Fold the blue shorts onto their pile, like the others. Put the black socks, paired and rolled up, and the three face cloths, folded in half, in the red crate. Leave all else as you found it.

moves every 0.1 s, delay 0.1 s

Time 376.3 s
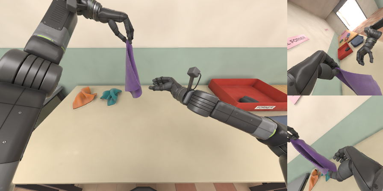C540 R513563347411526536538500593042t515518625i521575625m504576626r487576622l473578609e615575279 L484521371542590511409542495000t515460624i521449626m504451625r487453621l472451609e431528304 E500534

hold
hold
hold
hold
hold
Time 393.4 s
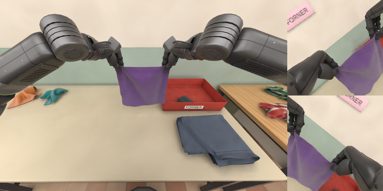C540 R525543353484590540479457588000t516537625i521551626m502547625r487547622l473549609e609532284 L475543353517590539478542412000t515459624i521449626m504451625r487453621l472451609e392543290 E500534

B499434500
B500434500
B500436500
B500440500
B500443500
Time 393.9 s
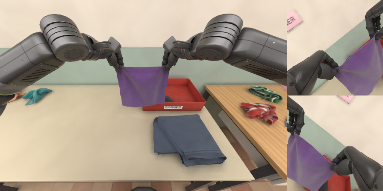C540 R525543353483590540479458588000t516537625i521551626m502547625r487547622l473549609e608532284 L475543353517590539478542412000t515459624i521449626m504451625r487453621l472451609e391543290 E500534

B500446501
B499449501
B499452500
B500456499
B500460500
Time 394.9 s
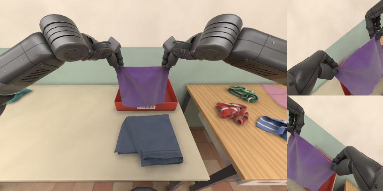C540 R524543353483590540479458588000t516537625i521552626m502547625r487547622l473549609e608532284 L474543353517590539478542412000t515459624i521449626m504451625r487453621l472451609e391543290 E500534

B500488500
B500494500
hold
hold
hold
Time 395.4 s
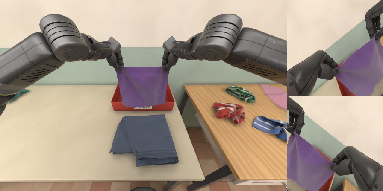C540 R525543353484590540479458588000t516537625i521552626m502547625r487547622l473549609e609532284 L474543353517590539478542412000t515459624i521449626m504451625r487453621l472451609e392543290 E500534

hold
hold
hold
hold
hold
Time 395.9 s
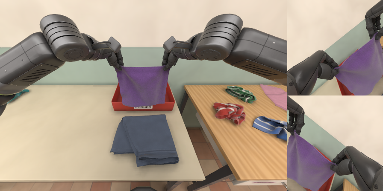C540 R525543353484590540479458588000t516537625i521552626m502547625r487547622l473549609e609532284 L475543353517590539478542412000t515459624i521449626m504451625r487453621l472451609e392543290 E500534

hold
hold
hold
hold
hold
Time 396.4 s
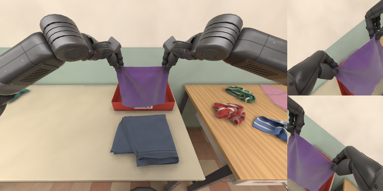C540 R525543353484590540479458588000t516537625i521552626m502547625r487547622l473549609e609532284 L475543353517590539478542412000t515459624i521449626m504451625r487453621l472451609e392543290 E500534

hold
hold
hold
hold
hold
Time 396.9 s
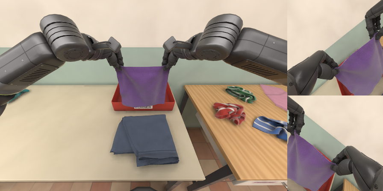C540 R525543353484590540479458588000t516537625i521552626m502547625r487547622l473549609e609532284 L475543353517590539478542412000t515459624i521449626m504451625r487453621l472451609e392543290 E500534

hold
hold
hold
hold
hold
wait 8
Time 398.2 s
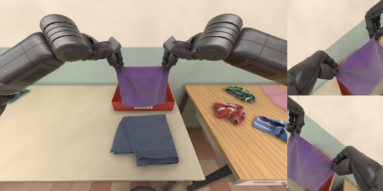C540 R525543353484590540479458588000t516537625i521552626m502547625r487547622l473549609e609532284 L475543353517590539478542412000t515459624i521449626m504451625r487453621l472451609e392543290 E500534

hold
hold
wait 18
R500499506501500500500 L500499507501500500500
R500498515502500500500 L500499515
R501499522502500500500 L500499522502499500500
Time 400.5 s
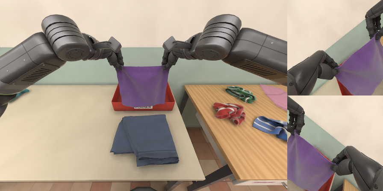C540 R525543357484590541479456587000t516537625i521552626m502547625r487547622l473549609e608532285 L475543357517590540478543413000t515459624i521449626m504451625r487453621l472451609e393543291 E500534

R501499525503501501500 L500498524503499499500
R500498527503501501500 L501498527504499499500
R500497530503501500500 L500497530
R501497533504501500500e489501509 L500498533504499500500
R501499535504501501500 L500498535504499500500
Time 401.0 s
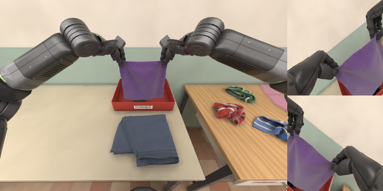C540 R525542373484587546481452585000t516537625i521552626m502547625r487547622l473549609e603534289 L475543373517588545479548415000t515459624i521449626m504451625r487453621l472451609e398545295 E500534

R501498536504500501500 L501498536504499499500e515501510
R501498536504501501500 L500497537505499499500e516500510
R501498535505501501500 L500498536505499499500e515502509
R500498535505501501500 L500498535504499499500e519502511
R501498534504501500500 L500498534504499500500e519501510
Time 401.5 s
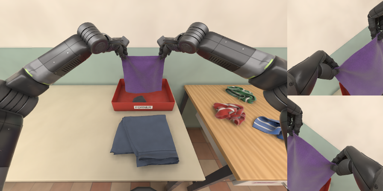C540 R526542393483584551482446582000t516537625i521552626m502547625r487547622l473549609e595536295 L475542393517584551481553418000t515459624i521449626m504451625r487453621l472451609e406546300 E500534

R501497532504501500500 L500497532504499500500
R501498528504501501500 L500498528504499499500
R501497525 L500498525504500499500
R501497522503500501500 L500498522
R500498518503500500500 L500498518503499500500
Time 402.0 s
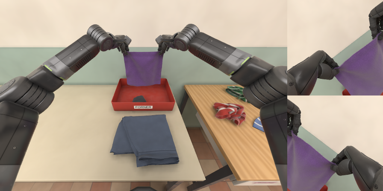C540 R526541407483581556483442580000t516537625i521552626m502547625r487547622l473549609e586537300 L475542407518582555482557420000t515459624i521449626m504451625r487453621l472451609e416545304 E500534

R500499510 L500497510
hold
L500498498
hold
hold
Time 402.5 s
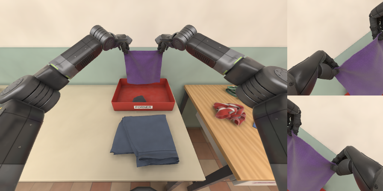C540 R526541409483581556483441579000t516537625i521552626m502547625r487547622l473549609e584538301 L476541409517581556482559421000t515459624i521449626m504451625r487453621l472451609e418545304 E500534

R500501499 L500501499
R500507500e497517505 L500507500e504515505
R500516500e497536510 L500516501e506532509
R500525501499500500500e497548512 L501525501499500500500e507544511
R500529501e497550512 L501529501e506547511
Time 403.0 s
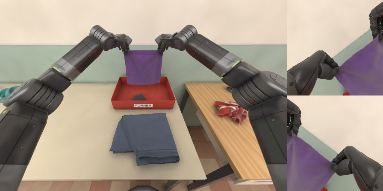C542 R526543406483581556483442580000t516537625i521552626m502547625r487547622l473549609e584543300 L476543407517581556483558420000t515459624i521449626m504451625r487453621l472451609e419550303 E500534

R500526500e497546511 L500526500e504543510
R500522499e497541510 L500522499500500500500e503538509
R499519498500500500500e497537510 L500519498e503535509
R500521498e497538511 L500521498e504536510
R500521499e497538511 L500520499e504536510
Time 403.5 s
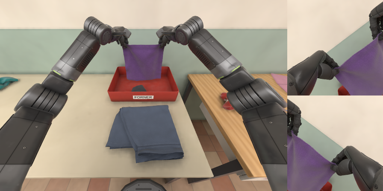C546 R526542399483582555483442580000t516537625i521552626m502547625r487547622l473549609e583551298 L475542399517582555482558420000t515459624i521449626m504451625r487453621l472451609e420556300 E500534

R500519499e496538511 L500519499e505535510
R500517497e494539511 L500517497e506536511
R500512496501500500500e493536512 L500512496501500500500e507533511
R500505496e491530511 L500504496e509526511
R500497496501500500500e491517507 L500497496501500500500e508514507
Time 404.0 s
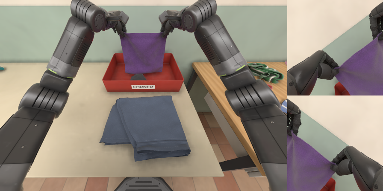C549 R526535390483581556483442580000t516537625i521552626m502547625r487547622l473549609e581556295 L475535390517581556483558421000t515459624i521449626m504451625r487453621l472451609e423560297 E500534

hold
hold
hold
hold
hold
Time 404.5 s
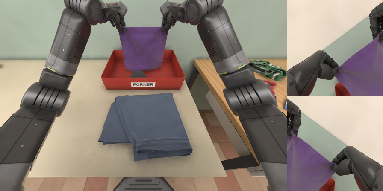C550 R526533389483581556484441579000t516537625i521552626m502547625r487547622l473549609e580557295 L475533389517581556483559421000t515459624i521449626m504451625r487453621l472451609e424560298 E500534

hold
hold
hold
hold
L500499499e490490498
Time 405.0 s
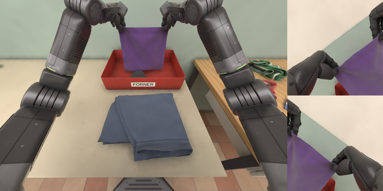C550 R526533389483581556483441579000t516537625i521552626m502547625r487547622l473549609e580557295 L476533389517581556482559421000t515459624i521449626m504451625r487453621l472451609e424560297 E500534

Le481481496
Le479477495
Le483478495
Le484477494
Le486476494
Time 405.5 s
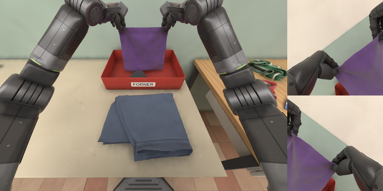C550 R526533389483581556483441579000t516537625i521552626m502547625r487547622l473549609e580557295 L475533389517581556483559421000t515459624i521449626m504451625r487453621l472451609e414549295 E500534

Le489475494
Le491475493
Le493475493
Le494475493
Le496475493
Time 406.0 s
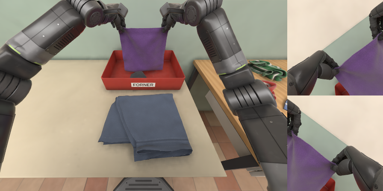C550 R526534389483581556483441579000t516537625i521552626m502547625r487547622l473549609e580557295 L475533389517581556483559421000t515459624i521449626m504451625r487453621l472451609e409536291 E500534

hold
hold
hold
hold
hold
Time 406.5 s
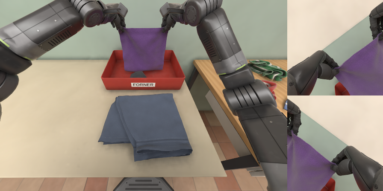C549 R526534389483581556483441579000t516537625i521552626m502547625r487547622l473549609e580557295 L475534389517581556483559421000t515459624i521449626m504451625r487453621l472451609e408532290 E500534

hold
hold
Re508490499
R500498499e515481496
Re516477495
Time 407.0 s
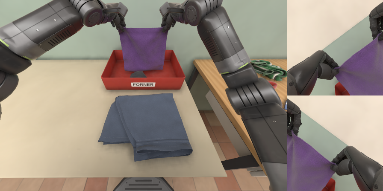C550 R526533389483581556483441579000t516537625i521552626m502547625r487547622l473549609e583553294 L475533389517581556483559421000t515459624i521449626m504451625r487453621l472451609e408532290 E500534

R500498498e515475494
Re513477494
Re510477494
Re508476494
Re507476493
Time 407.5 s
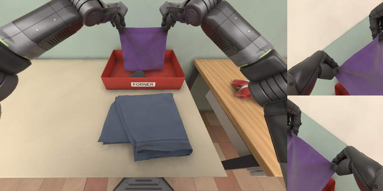C550 R526533389483581556484441579000t516537625i521552626m502547625r487547622l473549609e590540291 L475533389517581556483559421000t515459624i521449626m504451625r487453621l472451609e408532290 E500534

Re505476493
Re503479494
hold
hold
hold
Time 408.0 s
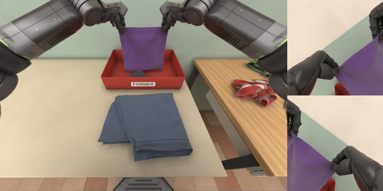C550 R526533389483581556484441579000t516537625i521552626m502547625r487547622l473549609e592532288 L475533389517581556483559421000t515459624i521449626m504451625r487453621l472451609e408532290 E500534

hold
hold
hold
hold
R500503501501500500500 L499503501e501500500
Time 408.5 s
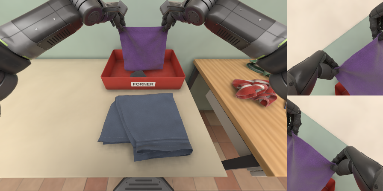C550 R526533389483581556484441579000t516537625i521552626m502547625r487547622l473549609e592532288 L475533389517581556483559421000t515459624i521449626m504451625r487453621l472451609e408532290 E500534

R500506503 L499506503501500500500e501502501
R500509504502500500500 L499509504502500499500
R500511505502500501500 L500511505502500499500
R500511507502500501500 L500511507502500499500
R500511507502500501500 L500512507503500500500
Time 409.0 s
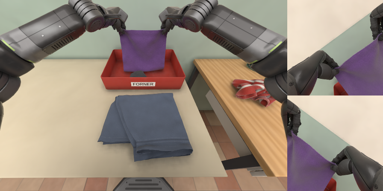C550 R526539392482579559484439577000t516537625i521552626m502547625r487547622l473549609e592536289 L475539393518579558483561423000t515459624i521449626m504451625r487453621l472451609e408535290 E500534

R499512508503501500500 L499513508503500500500
R499513509503500500500 L499513509
R499513511502500500500 L500513511502500499500
R500514512502500501500 L501513512
R500514513502500501500e491508505 L500514513502500500500
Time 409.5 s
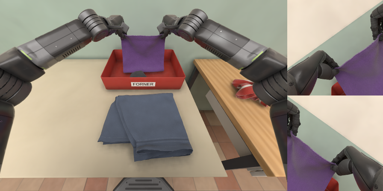C550 R526545398482577562485436575000t516537625i521552626m502547625r487547622l473549609e589541291 L475546398519577561484564425000t515459624i521449626m504451625r487453621l472451609e410540292 E500534

R501513514502500500500 L499513513503500500500
R500512514502500500500 L500513514
R500513514502500500500 L501513514502500499500
R500513514502500501500 L500513514502500499500
R500512513502500501500 L500512514502500500500
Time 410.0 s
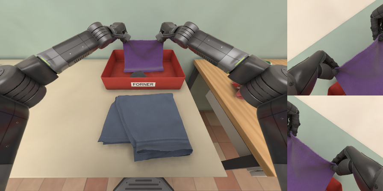C550 R526554407481575564485433573000t516537625i521552626m502547625r487547622l473549609e584545293 L475554407520575564484566427000t515459624i521449626m504451625r487453621l472451609e415545295 E500534

R500512513502500500500 L500512513502500500500
R500511513502500500500 L500511512502500500500
R500511512502501500500 L500511511502500499500
R500510510 L500510511
R500508509502500501500 L500509510502500500500
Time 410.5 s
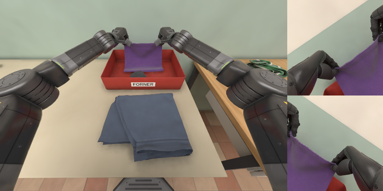C550 R526560414482573566485432571000t516537625i521552626m502547625r487547622l473549609e578549296 L475560414520573565484568429000t515459624i521449626m504451625r487453621l472451609e421549297 E500534

R500507508 L500507508
R500507507 L500507506
R500505505501500500500 L500505505501499499500
R500503502
L500500500501500500500
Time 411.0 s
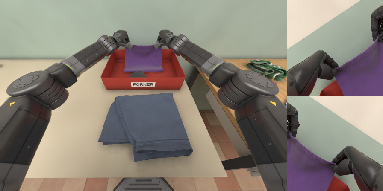C550 R526563417481572567486430570000t516537625i521552626m502547625r487547622l473549609e574551297 L475563417520572567485570430000t515459624i521449626m504451625r487453621l472451609e425551298 E500534

R500498498
L500498498
hold
hold
hold
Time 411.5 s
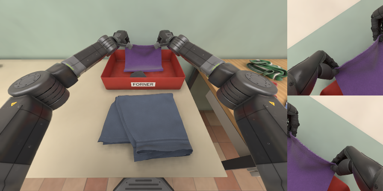C550 R526563417481572567486430570000t516537625i521552626m502547625r487547622l473549609e573551297 L475563418520572567484570430000t515459624i521449626m504451625r487453621l472451609e426551298 E500534

hold
R499499497
hold
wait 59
R500494498 L500494498e504492501
R500489498 L500489498e504489501
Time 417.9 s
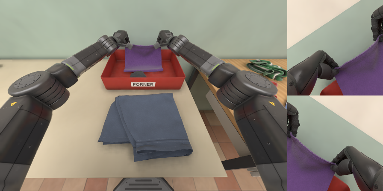C550 R526562417481572567486430570000t516537625i521552626m502547625r487547622l473549609e573551297 L475562418520572567484570430000t515459624i521449626m504451625r487453621l472451609e426550298 E500534

R500483498 L500483498500500500500
R500482498 L501483498
R500480499 L501480499
R500479499e493484500 L501479499
R500480498 L500479499
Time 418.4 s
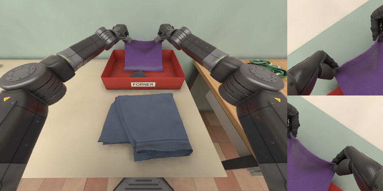C550 R526554418481572567486430570000t516537625i521552626m502547625r487547622l473549609e572544297 L475554418520572567484569430000t515459624i521449626m504451625r487453621l472451609e428544298 E500534

R500480498 L500480498
R500484498 L500483498
R500486498 L500487498
L500492498
R500496498
